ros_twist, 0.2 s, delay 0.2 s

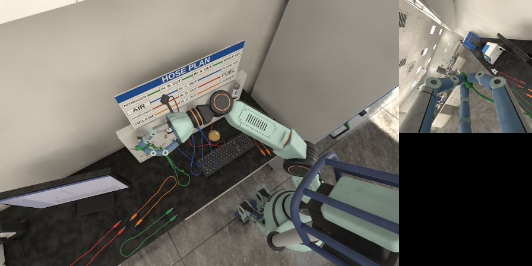R 422 536 738, 3 99 -11, 0 -11 -99, 9, tips 0 -11 144, 13 5 144, -12 5 144. Base. Camera 164 519 1216, 39 -25 -89, -53 -85 1

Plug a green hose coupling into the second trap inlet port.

twist: {linear: {x: -0.013, y: 0.095, z: -0.004}, angular: {x: 0.13, y: -0.04, z: 0.01}}
gripper: {position: 0.000}
thumb: {thumb_x: 0.000, thumb_y: 0.000, thumb_z: 0.000}
index: {index_x: 0.000, index_y: 0.000, index_z: 0.000}
middle: {middle_x: 0.000, middle_y: 0.000, middle_z: 0.000}
cmd_vel: {linear: {x: 0.000, y: 0.000}, angular: {z: 0.00}}
